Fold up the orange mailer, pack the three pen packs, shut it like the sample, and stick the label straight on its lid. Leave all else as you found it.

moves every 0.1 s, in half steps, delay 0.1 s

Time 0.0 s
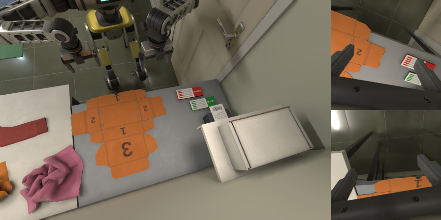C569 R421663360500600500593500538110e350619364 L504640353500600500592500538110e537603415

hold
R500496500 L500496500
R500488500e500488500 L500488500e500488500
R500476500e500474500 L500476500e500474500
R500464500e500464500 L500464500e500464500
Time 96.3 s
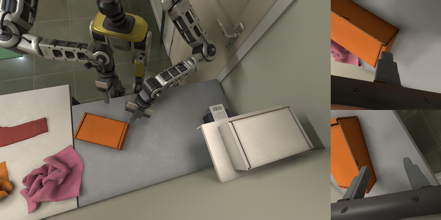C569 R451668324493593463517538591062e383611350 L476668293456580460590541483000e556624362

hold
hold
hold
R484496482499524487491 L547494517494502474510
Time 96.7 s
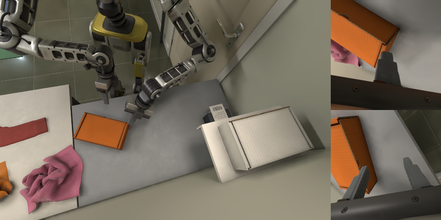C569 R451668323493593463517538591062e383611349 L476668293456580460590541483000e556624361

R467494466500548473482 L597488535489502450511
R459494457500558467500 L618486542486502439500
R459492457499558469491 L618488542486504437506
R461492458499556469500 L618486542486504437500
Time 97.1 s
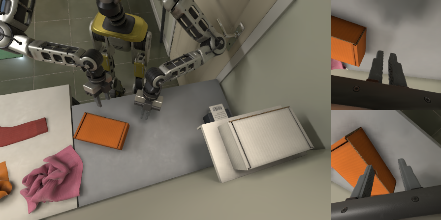C569 R445667317497593464548533582044e376614352 L492666299480587455597512479011e563617364

R461492458499556469491 L619486542488502438506
R459492457497558469500 L619488544488502438500
R461494458497558469491e468512521 L618488542486504437505
R461494458499556469500 L618488542486504437500
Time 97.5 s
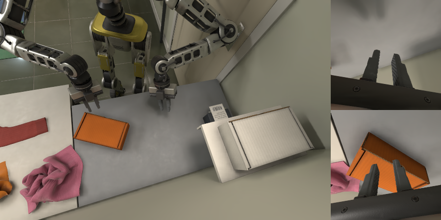C569 R435665307504593463587515548017e368618357 L521663309522581445589460478028e571607371

R461492458499556469492 L618492540486502437500
R461492458499556469500 L617506536486502437500
R461494458499558469491 L616522529486502437500
R461494458499558469500 L617528526486502435500
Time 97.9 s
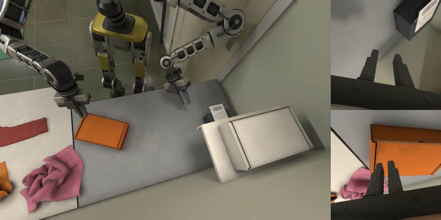C569 R427663298510591459599493507000e363620361 L546663317553556437561422483028e575599377

R462492460499552471500 L617528526485504435500
R477494474498532481500 L617530527484504437500
L607528525487504441500
L566516516492502463500
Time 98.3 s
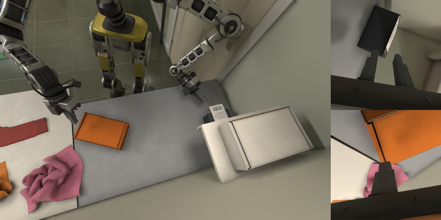C569 R420662291512589455594476477000e362623365 L571669323570518431517402492028e575603380

R500500500 L521504505497500487500
R498500500500500500500
hold
L498500500500500500500
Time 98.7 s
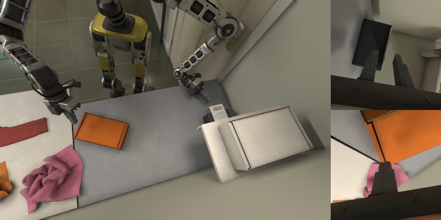C569 R420662291512589455594476477000e362623365 L577671324571509430506400494028e574607381

hold
hold
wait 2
L524502477500500500497
L545502457500500500496
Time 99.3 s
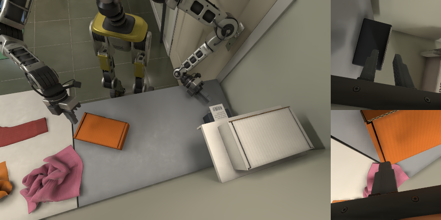C569 R420662291512589455594476477000e362623365 L577671324571509430506400494028e574607381

L543500459
L526500475
R500500500 L513498489
hold
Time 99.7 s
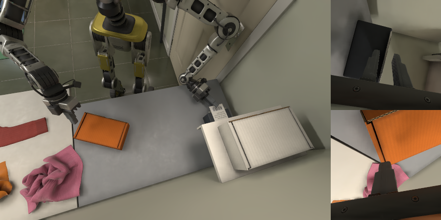C569 R420662291512589455594476477000e362623365 L585671316571508430506400494024e574605381

L500500500
L500500502500500500476
hold
L500500500
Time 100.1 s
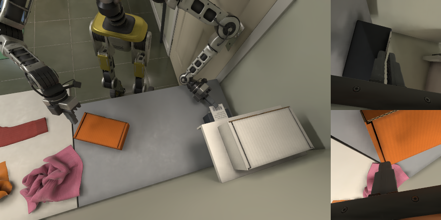C569 R420662291512589455594476477000e362623365 L585671316571508430506400494001e575605380

L500504500
L500502500
L498492501
L497478503
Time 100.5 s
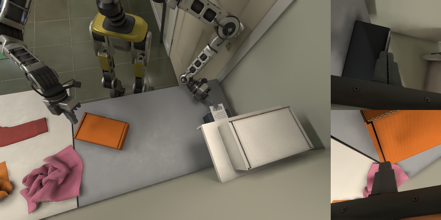C569 R420662291512589455594476477000e362623365 L585670316571507430504400494000e574605380

L495454505
L495438505
L495456503
L498484501
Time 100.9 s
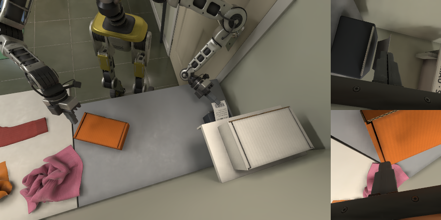C569 R420662291512589455594476477000e362623365 L584660317571509430506400494000e577597381

L500498500
hold
L494500499
L455500491500504500500
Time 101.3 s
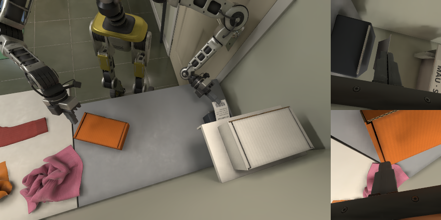C569 R421662291512589455594476477000e362623365 L584660317571509430506400494000e577595381

L411500483500510500500
L392500481500512500500e485548484
L390500480500512500500
L390500478500512500500
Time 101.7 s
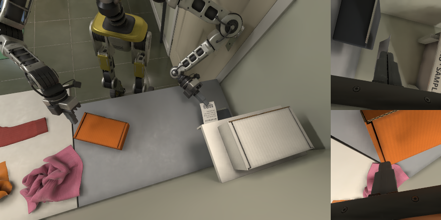C569 R420662291512589455594476477000e362623365 L565660314566509425506400493000e575603379

L392500481500512500500
L392500481500512500500
L390500480500512500500
L390500478498512500500
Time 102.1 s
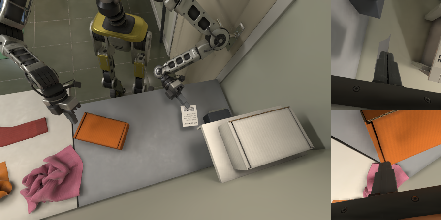C569 R420662291512589455594476477000e362623365 L541660310559509420505400493000e569616375

L392500479498512500500
L392500481500512500500e440564484
L390500480500512500500e434570501
L390500480500512500500e427574514
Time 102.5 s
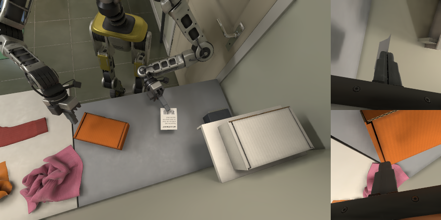C569 R421662291512589455594476477000e362623365 L518659305552509415505400493000e557630371

L392500481500512500500e422570517
L392500481500512500500e421554502
L392500481500512500500e422536484
L390500480500514500500e422526473
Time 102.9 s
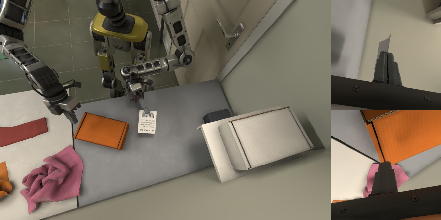C569 R421662291512589455594476477000e362624365 L494659301545509411504400492000e540645372

R508500494501500502500 L390500480500514500500e420520475
R543496467509500512500 L392500481500512500500e417516476
R579492443515498522500 L395500482500512500500e419510477
R586492442517498523500 L411502483502510500500e432504482
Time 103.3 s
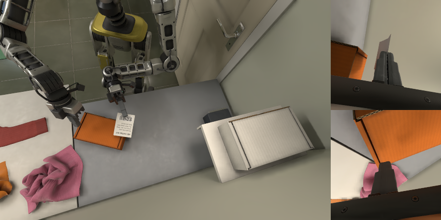C569 R426662286507591459596482476000e367622360 L470659297537508407503400492000e522650367

R571492453514498520500 L429500487502508500500
R559492458510498517500 L435500489500508500500
R545494467507498512500 L439512490500508502500
R522496485504500507500 L443532489500508502500
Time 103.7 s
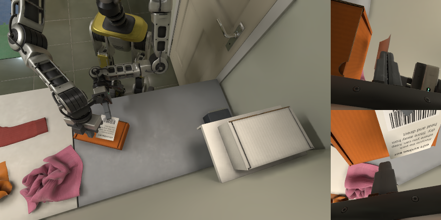C569 R441660276494595469597498477000e395611348 L454660294531509405503400492000e508650364

L455536491500506500500
L478520497
hold
hold
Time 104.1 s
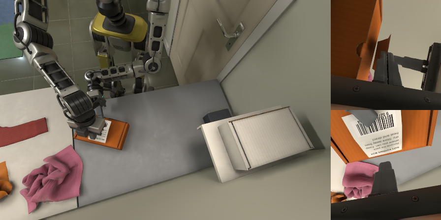C569 R442660275492595470597500477000e401608347 L447665293528508404502400492000e500650364

hold
R500532498 L500512500
R499560496 L500520500500502500500
R500558498 L500516500
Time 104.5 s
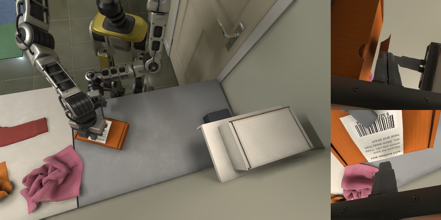C569 R443665275492595470597500476000e402609348 L447667293528509404503400492000e500650364

R500540498
R500528500
R500522500
R500516500
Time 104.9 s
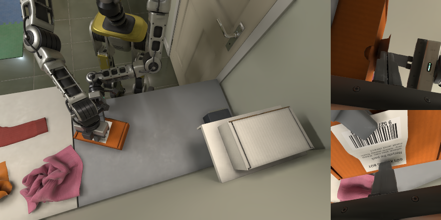C569 R443672275492595470597500477000e405612349 L447668293527509404502400491000e500650364

L500498502500500500514
R498516500
hold
hold
hold
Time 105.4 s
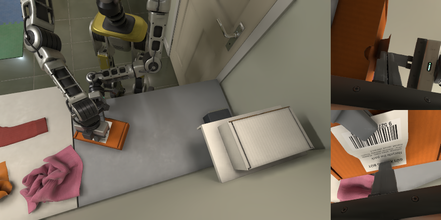C569 R443672275492595470597500477000e405612349 L447668293527509404502400491000e500650364

hold
L497500503
L491498531
R500512500 L481494561
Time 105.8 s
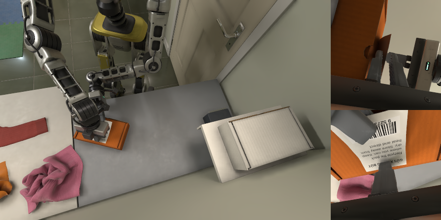C569 R443672274492595470597500477000e405612349 L447668293527509404502400492014e500650365

R500500500 L478490575
R501486504 L479484573
R506480528e463508500 L481476561
R510486552e450520505 L484470550500498500536e488510532
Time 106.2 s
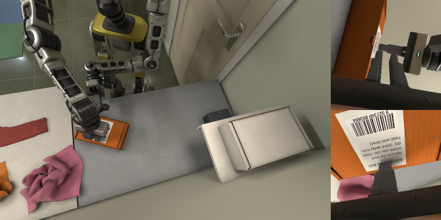C569 R443672275492595470597501477000e405612349 L443666308527509404502400491014e499653371

R508508545 L489468537e490510535
R506520520500500500500 L494470525e494502515
R503524505 L497480512e499498498
R500520500
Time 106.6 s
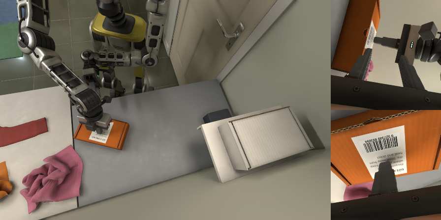C569 R444671283492595470597500477000e398616350 L440660316528509404502400491050e497655376

R500516500
R500514500
R500500500
R501484506
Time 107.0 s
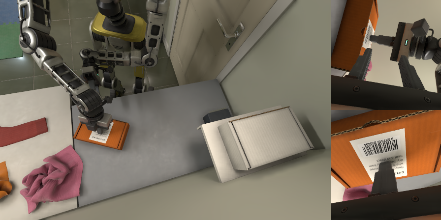C569 R445673283492595469597500477000e398617351 L440658317528509404502400491050e496654376

R505478530
R511486550
R509506541
R506520520
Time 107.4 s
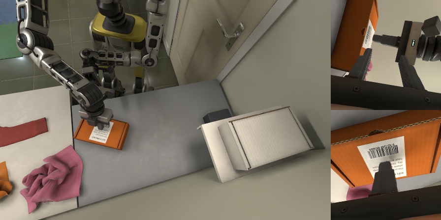C569 R446670288493595470597500477000e395618351 L440658317528509404502400491050e496654376

R501524504
R500522502
R500512500
hold
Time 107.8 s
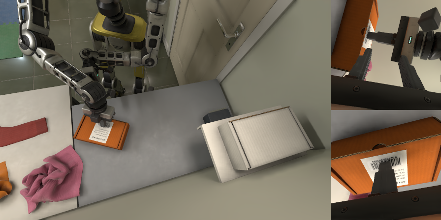C569 R446673291493595469597500477000e394620353 L440658317528509404502400491050e496654376

R500496500
R500476502500500500510
R494446509498500500509e478482491
R485430521494500501529e463482493
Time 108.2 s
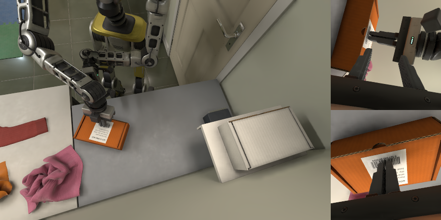C569 R446671291492595470597500477010e394620352 L440658317528509404502400491050e496654376

R464440531487500503500e442492503
R446460537480500506540
R437470541476500507531
R439472539478500505500
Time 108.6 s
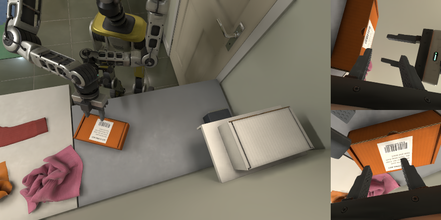C569 R439659297491591461597500477056e382618353 L440658317528509404502400491050e496654376

R462482524487500503500
hold
hold
hold
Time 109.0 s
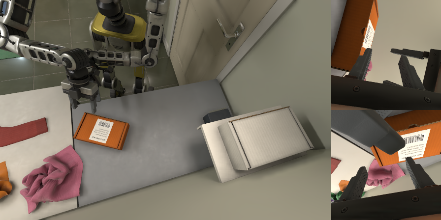C569 R431655303489586451597500477070e372619357 L440658317528509404502400491050e496654376

R500500500
hold
hold
hold
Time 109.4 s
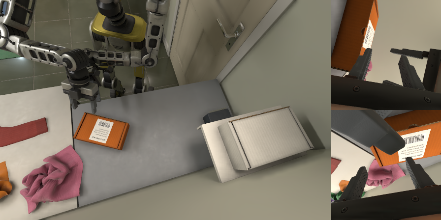C569 R431655303488587451597500477070e372619357 L440658317528509404502400491050e496654376

hold
hold
hold
hold
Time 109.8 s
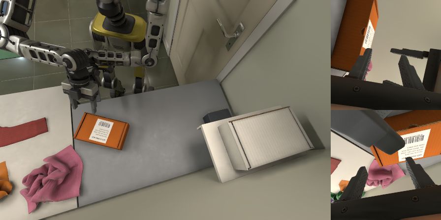C569 R431655303488587451597500477070e372619357 L440658317528509404502400491050e496654376

done
